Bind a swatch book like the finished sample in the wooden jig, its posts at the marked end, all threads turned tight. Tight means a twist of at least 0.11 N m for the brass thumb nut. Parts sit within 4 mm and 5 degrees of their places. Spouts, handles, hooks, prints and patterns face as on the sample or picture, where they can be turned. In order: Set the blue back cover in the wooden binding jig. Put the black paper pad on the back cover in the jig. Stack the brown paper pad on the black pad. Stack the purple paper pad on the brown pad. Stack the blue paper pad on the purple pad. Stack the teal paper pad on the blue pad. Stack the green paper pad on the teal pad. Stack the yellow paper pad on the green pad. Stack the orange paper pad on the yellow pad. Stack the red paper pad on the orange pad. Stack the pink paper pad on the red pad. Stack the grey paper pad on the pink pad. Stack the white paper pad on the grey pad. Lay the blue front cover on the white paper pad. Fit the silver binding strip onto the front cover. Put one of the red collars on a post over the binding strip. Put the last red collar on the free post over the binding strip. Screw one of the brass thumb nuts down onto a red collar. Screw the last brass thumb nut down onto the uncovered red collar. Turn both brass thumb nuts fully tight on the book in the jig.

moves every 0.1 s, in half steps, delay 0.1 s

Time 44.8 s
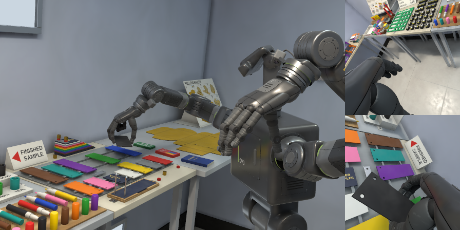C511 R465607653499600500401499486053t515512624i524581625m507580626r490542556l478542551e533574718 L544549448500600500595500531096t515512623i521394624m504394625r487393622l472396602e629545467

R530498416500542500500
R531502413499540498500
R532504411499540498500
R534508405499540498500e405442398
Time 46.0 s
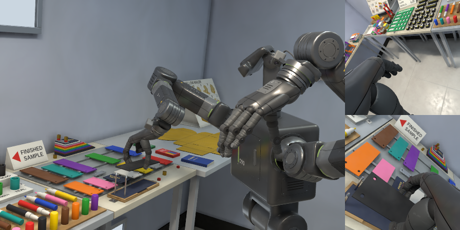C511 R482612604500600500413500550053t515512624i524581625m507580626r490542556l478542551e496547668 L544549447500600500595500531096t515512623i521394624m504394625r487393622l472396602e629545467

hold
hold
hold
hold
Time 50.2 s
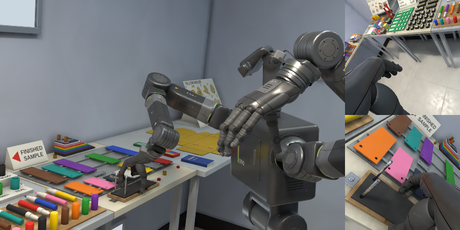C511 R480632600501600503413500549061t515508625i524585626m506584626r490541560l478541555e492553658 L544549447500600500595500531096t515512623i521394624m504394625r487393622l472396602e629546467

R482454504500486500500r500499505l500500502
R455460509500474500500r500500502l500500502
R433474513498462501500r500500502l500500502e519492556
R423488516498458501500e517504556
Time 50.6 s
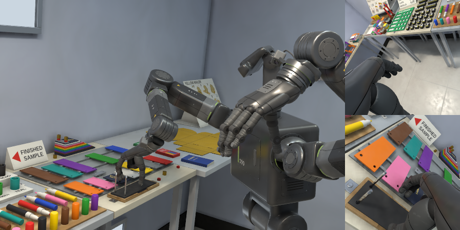C511 R475624601501600503407500537061t515509625i524585626m506584626r490540565l478540558e495550666 L544549447500600500595500531096t515512623i521394624m504394625r487393622l472396602e629545467

R422498514498458501500r500500501
R427504511498458501500
R432502511498458501500
R433502513498458501500
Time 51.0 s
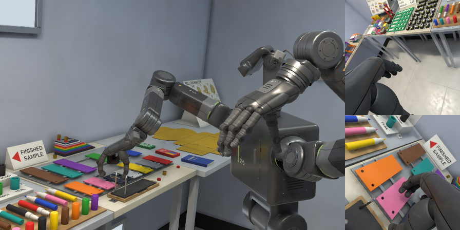C511 R459624603500600503400500508061t515509625i524585626m506584626r490540566l479539559e497553676 L544549447500600500595500531096t515512623i521394624m504394625r487393622l472396602e629546467

R435502512498458501500
R436502511498458501500e510514529
R438500510498458501500e506510517
R439500512498458501500
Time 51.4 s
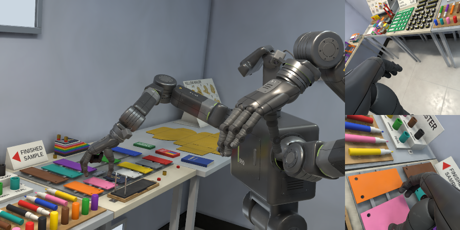C511 R446624605500600502402500479061t515509625i524585626m506584626r490540566l479539559e499556682 L544549447500600500595500531096t515512623i521394624m504394625r487393622l472396602e629546467

R439500512497458499500
R437502513497458499500
R435502512498456501500
R434502510499458503500
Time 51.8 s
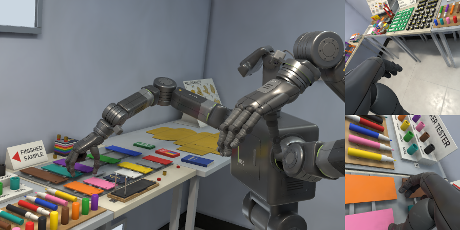C511 R433625607501600501413501451061t515509625i524585626m506584626r490540566l479539559e498561682 L544549447500600500595500531096t515512623i521394624m504394625r487393622l472396602e629546467

R431500510501458502500
R427500511500458500500
R427500514498458501500
R427502514498464501500
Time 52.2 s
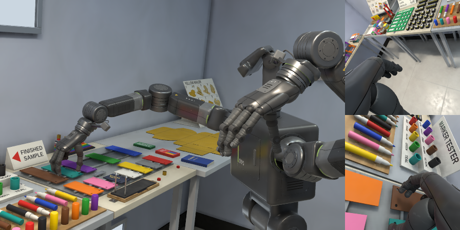C511 R419625609501600501430501428061t515509625i524585626m506584626r490540566l479539559e493569675 L544549447500600500595500531096t515512623i521394624m504394625r487393622l472396602e629546467

R430502512499468503500
R441500511499474503500
R450498511501482502500
R465498511501488502500
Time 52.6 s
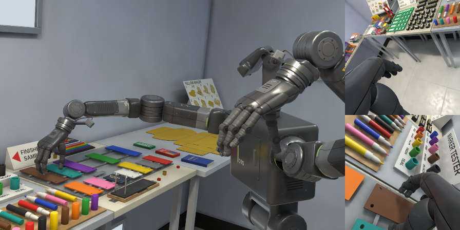C511 R406626611500600500447500415061t515509625i524585626m506584626r490540566l479539559e487576658 L544549447500600500595500531096t515512623i521394624m504394625r487393622l472396602e629546467

R483500506
hold
R500496504500500500500
hold
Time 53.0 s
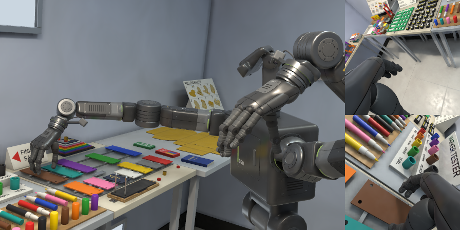C511 R402626611500600500450500413061t515509625i524585626m506584626r490540566l479539559e487577651 L544549447500600500595500531096t515512623i521394624m504394625r487393622l472396602e629546467

hold
R501510502
R504522503
R504528503
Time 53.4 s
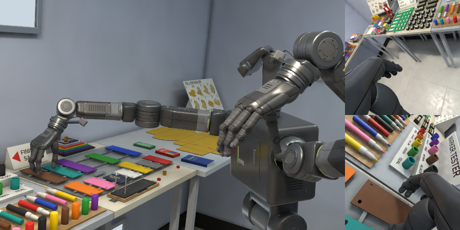C511 R402627611500600500450500413061t515509625i524585626m506584626r490540566l479539559e486578651 L544549447500600500595500531096t515512623i521394624m504394625r487393622l472396602e629546467

R504526503t500502500i500498500m500497500
R501516502t500504500i500496500m500495500
Rt500504500i500496500m500495500
Rt500504500i500495500m500495500
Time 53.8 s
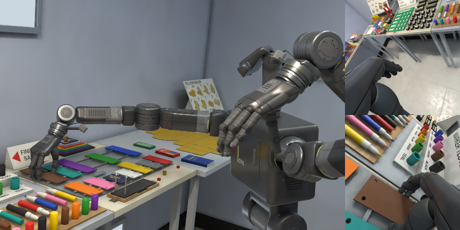C511 R402632611500600500450500413057t515510625i524582626m506582626r490540566l479539559e487580651 L544549447500600500595500531096t515512623i521394624m504394625r487393622l472396602e629546467

Rt500499500i500495500m500500499
Rt500501500i500499500m500499500
R502494504t500507499i499499499m500497499r500500499
R502476504t501513499i499497499m500494499r500500497l500500497
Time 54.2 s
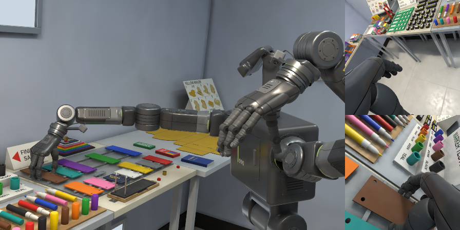C511 R402632611500600500450500413056t515509625i524580626m506581625r490540566l479539559e487580651 L544549447500600500595500531096t515512623i521394624m504394625r487393622l472396602e629546467

R501450502500504500500t501515499i499495500m500493499l501500497
R501416502500514500500t501513499i500494500r500500497e507448523
R503394501500524500500t500513499i500492500m500491499r500500497l501501498e510432533
R504384503500532500500m500491498l500500498
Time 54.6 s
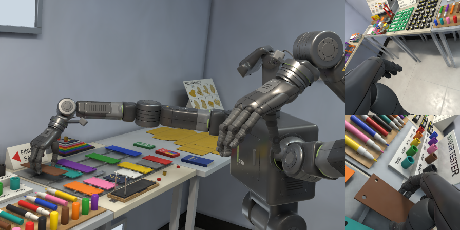C511 R402620611500600500445500417054t515512624i524581626m506580626r490540562l479539556e487571655 L544549447500600500595500531096t515512623i521394624m504394625r487393622l472396602e629546467

R507388501500538500500r500500497l500500498
R518404500500540500500m500492498r500500497l500500498
R535424498500542500500
R555450498500542500500i499494499r500501497l500501498e535438563
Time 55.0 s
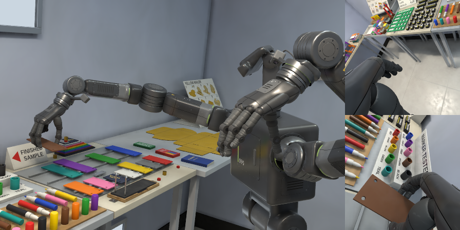C511 R404600611500600500425500434053t515511625i524580626m506579625r490540559l479540554e491558664 L544549447500600500595500531096t515512623i521394624m504394625r487393622l472396602e629546467

R570468497498542501500e537440562
R582486495498540501500e538446555
R589496491499540498500r499501499l500501499
R591498491499542498500
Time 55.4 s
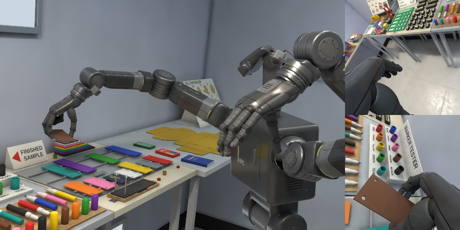C511 R418594610499600500409499458053t515511625i524580625m506579625r490541557l478541552e499547675 L544549447500600500595500531096t515512623i521394624m504394625r487393622l472396602e629546467

R591498491499542498500
R592498492499542498500r500502499e529460513
R592498492499542498500e525458501
R592498492499542498500e520464495
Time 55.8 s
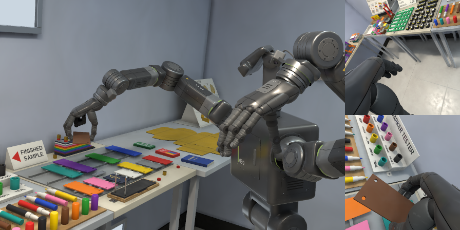C511 R437594608499600500401499486053t515511625i524580625m506579625r490543556l478542551e505539679 L544549447500600500595500531096t515512623i521394624m504394625r487393622l472396602e629546467

R594500491501542497500e508482494
R596502491501542497500e503486487
R596508491501540497500e503480479
R596522491500540500500e502474468
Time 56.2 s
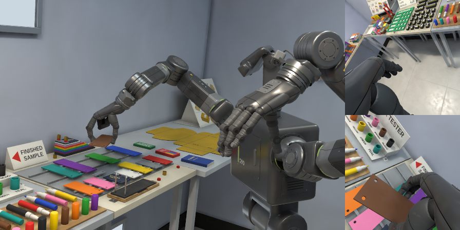C511 R456595606499600500401499515053t515511625i524580625m506579625r490543556l478542551e507535677 L544549447500600500595500531096t515512623i521394624m504394625r487393622l472396602e629546467

R597538492499542498500e495480458
R590558493501538497500e487486451
R581572493501534497500
R564564493501524497500
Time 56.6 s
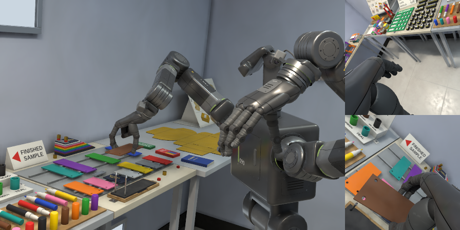C511 R474604605499600500409499541053t515511625i524580625m506579625r490543556l478542551e505532668 L544549447500600500595500531096t515512623i521394624m504394625r487393622l472396602e629545467

R543546497499516498500
R522524500499508498500
R508508503
hold
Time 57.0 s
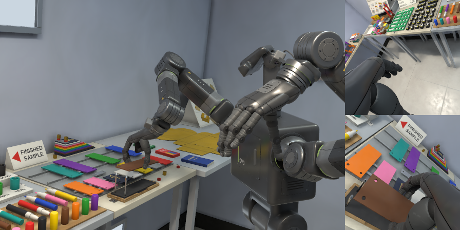C511 R482612604499600500413499550053t515511625i524580625m506579625r490543556l478542551e503533664 L544549447500600500595500531096t515512623i521394624m504394625r487393622l472396602e629545467

hold
hold
R496500493502500499500
R490504485505500497500
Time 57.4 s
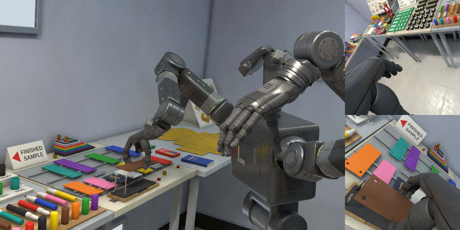C511 R482612603500600501413500550053t515511625i524580625m506579625r490543556l478542551e502533663 L544549447500600500595500531096t515512623i521394624m504394625r487393622l472396602e629545467

R488504479507498496500
R488504481504498496500
R493502490
R497504499500500500500
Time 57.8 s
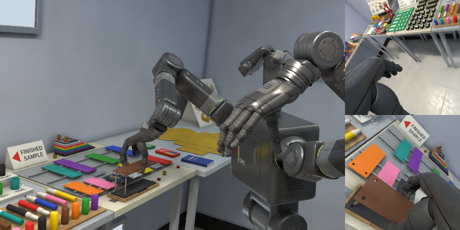C511 R480613599502600504413500549053t515511625i524580625m506579625r490543556l478542551e501534658 L544549447500600500595500531096t515512623i521394624m504394625r487393622l472396602e629545467

R501504502
R501506502
R501506502
R501506502
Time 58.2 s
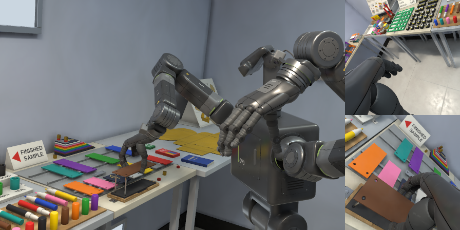C511 R480614599502600504413500549053t515511625i524580625m506579625r490543556l478542551e500534657 L544549447500600500595500531096t515512623i521394624m504394625r487393622l472396602e629545467

R501504502
hold
hold
hold
R500512504
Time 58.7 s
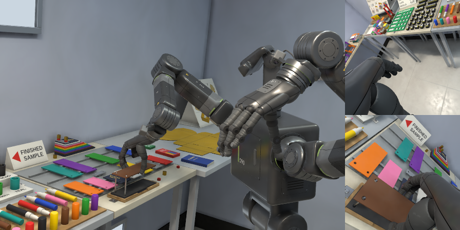C511 R480615599502600504413500549053t515511625i524580625m506579625r490543556l478542551e500535657 L544549447500600500595500531096t515512623i521394624m504394625r487393622l472396602e629545467

R500528504e493510490
R500542504e489514483
R501546502
R501546502
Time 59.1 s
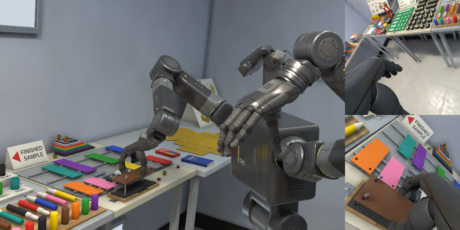C511 R480623600502600504413500549053t515511625i524580625m506579625r490543556l478542551e498537655 L544549447500600500595500531096t515512623i521394624m504394625r487393622l472396602e629545467

R501542502t500511499i500496500m499494499
R499530503t500504500i500499500m500498500
R501520502t500499500i500501500m500501500
R501510502t500499500i500501500
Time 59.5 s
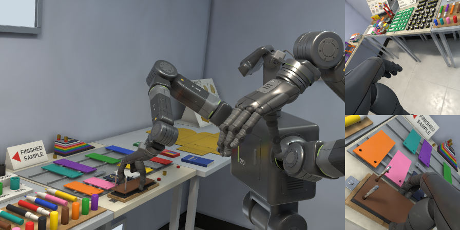C511 R480630600502600504413500549055t515510625i524581625m506580626r490543556l478542551e496541653 L544549447500600500595500531096t515512623i521394624m504394625r487393622l472396602e629545467

R503504501t500498500i500502500m500502500
Rt500498500i500502500m500502500
R501500502t500497500i500503500m500503500
Rt500499500m500503500r500499502l500499501
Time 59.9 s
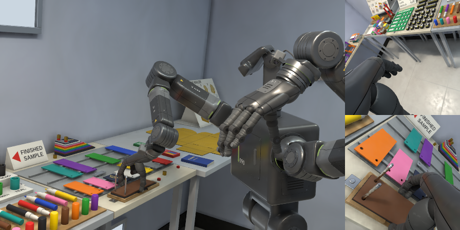C511 R480631600502600504413500549060t515508625i524583625m506583626r490543556l478542551e495542652 L544549447500600500595500531096t515512623i521394624m504394625r487393622l472396602e629545467

Ri500502500r500496504l500500503
Rt500501500r500499505l500499503
R499486503500498500500r500499503l501497504
R499464503500496500500t500501500r500501505l501498505
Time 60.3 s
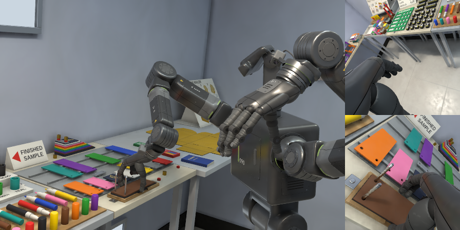C511 R480630600502600504412500548062t515508625i524585625m506585626r490541560l478540555e495541653 L544549447500600500595500531096t515512623i521394624m504394625r487393622l472396602e629545467

R487456513500486500500l500500503
R466464530500472500500l500501503
R450480543497462499500r500500502l500500502e514522600
R443492548497458499500e510552611
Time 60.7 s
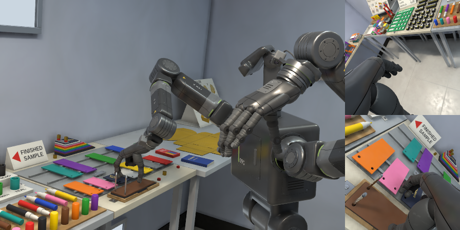C511 R474623604502600504406500533062t515508625i524585625m506585626r490541564l478540559e499541665 L544549447500600500595500531096t515512623i521394624m504394625r487393622l472396602e629545467

R445500547497458499500r500499501e514560605
R448502544498458501500r500499501e522550590
R451502540498458501500e526552583
R452502539498458501500e528550575
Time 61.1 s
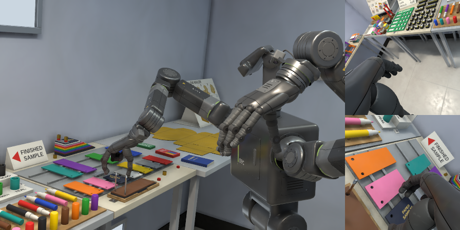C511 R463624613501600503400501504061t515508625i524585625m506585626r490540566l478539559e502552685 L544549447500600500595500531096t515512623i521394624m504394625r487393622l472396602e629546467

R452500539498458501500e532536565
R454502538498458501500
R454502538498458501500
R453500536498458501500
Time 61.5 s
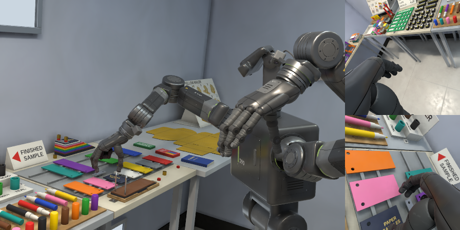C511 R453624620500600502403501475061t515508625i524585625m506585626r490540566l478539559e508558696 L544549447500600500595500531096t515512623i521394624m504394625r487393622l472396602e629546467

R456502537498458501500e520532532
R456502537500458500500e514532524
R454502538500458500500e511522517
R452502539497458499500
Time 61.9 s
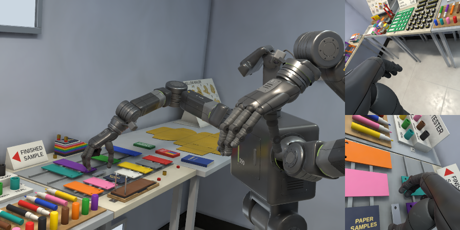C511 R444625627500600502415501448061t515508625i524585625m506585626r490540566l478539559e512564701 L544549448500600500595500531096t515512623i521394624m504394625r487393622l472396602e629546467

R449502541497458499500
R445502543498458501500
R443502546499458503500
R440502550498458501500
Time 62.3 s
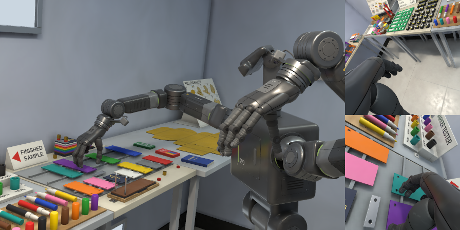C511 R433625636500600500433500426061t515508625i524585625m506585626r490540566l478539559e510567700 L544549448500600500595500531096t515512623i521394624m504394625r487393622l472396602e629545467

R441500547498462501500
R448500539498470501500
R466500526501482502500
R485500514
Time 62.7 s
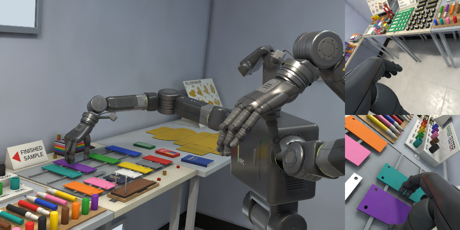C511 R423626644500600499449500414061t515508625i524585625m506585626r490540566l478539559e504571694 L544549448500600500595500531096t515512623i521394624m504394625r487393622l472396602e629545467

hold
R503498501500500500500
hold
hold
R503510501 L501498502
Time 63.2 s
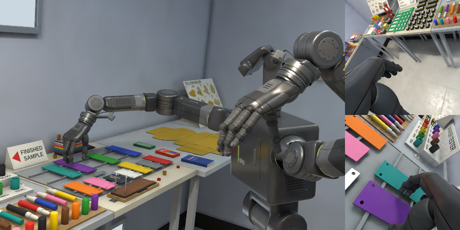C511 R422626644500600500450500413061t515508625i524585625m506585626r490540566l478539559e503572694 L544549448500600500595500531096t515512623i521394624m504394625r487393622l472396602e629545467

R503522501
R503528501
R503526501t500502500i500497500m500497500
R503516501t500505500i500495500m500495500
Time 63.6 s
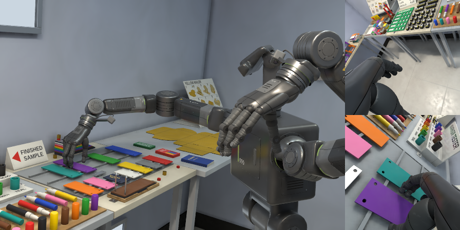C511 R422630644500600500450500413061t515508625i524585625m506585626r490540566l478539559e503574694 L544549448500600500595500531096t515512623i521394624m504394625r487393622l472396602e629545467

R501504502m500495500
Rt500504500i500495500m500494500
Rt500502500i500499500m500499499
Rt500507500i500497500m500497499r500500499l501500499
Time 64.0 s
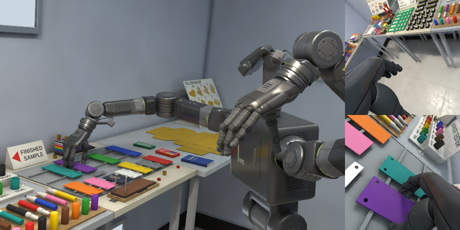C511 R422632644500600500450500413055t515510625i524580626m506580626r490540566l478539559e503574694 L544549448500600500595500531096t515512623i521394624m504394625r487393622l472396602e629545467

R500494500t501513499i499496500m500495499r500500497l501500497e499492498
R500476500500502500500t501514499i499494500m500494499e503486501
R500452500500506500500t501514498i499493499m500493498r500500497e504478503
R503422501500516500500i500492499m500492498r500500497l501501497e512466510
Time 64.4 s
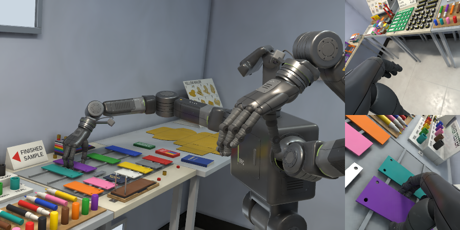C511 R422629644500600500449500414054t515512625i523581626m506581626r490540563l479539557e504572694 L544549448500600500595500531096t515512623i521394624m504394625r487393622l472396602e629545467

R503402501500526500500e518456514
R506396499500534500500m500493499r500500497e519454515
R509406496500538500500r500500497l500500498e519456511
R517422489500540500500
